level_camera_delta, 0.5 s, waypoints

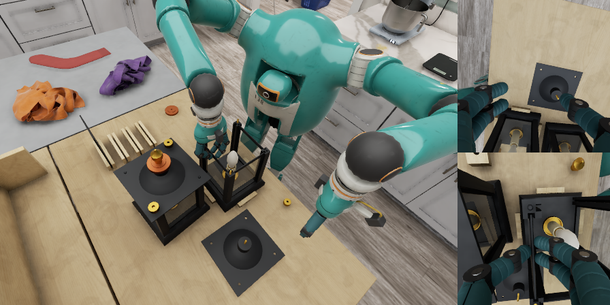R -8 569 417, 7 100 5, 78 -8 62, 3, tips 0 -12 145, 12 8 147, -12 8 147. L 225 503 202, 0 100 0, -69 0 -72, 64, tips 0 42 146, 12 -40 147, -12 -40 147. Base. Camera 770, 5 80 59, 100 -7 0

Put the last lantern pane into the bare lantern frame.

R473450507499500500523t500489500i500512500m500513500 L500500500500500500501t500500500i500500500m500500500
